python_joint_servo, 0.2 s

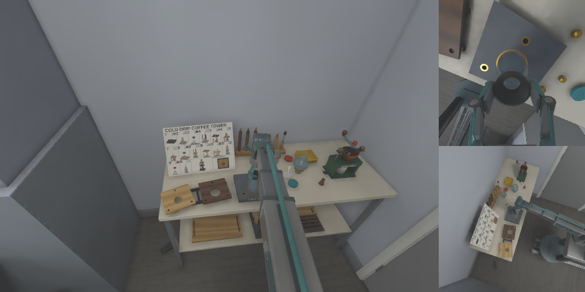R joints 9 86 104 115 0 -86 -39, 719 -111 139, 0 0 -100, 50 -87 0, 55. Torso joints 701. Camera 40 160 921, 76 -9 -64, -11 -99 0
arm.servo_j([0.164, 1.505, 0.104, 0.115, -0.001, -1.507, -0.687])
arm.gripper.move(0.055)
torso.move(0.701)

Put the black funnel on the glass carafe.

arm.servo_j([0.164, 1.495, 0.105, 0.115, -0.001, -1.496, -0.687])
arm.gripper.move(0.047)
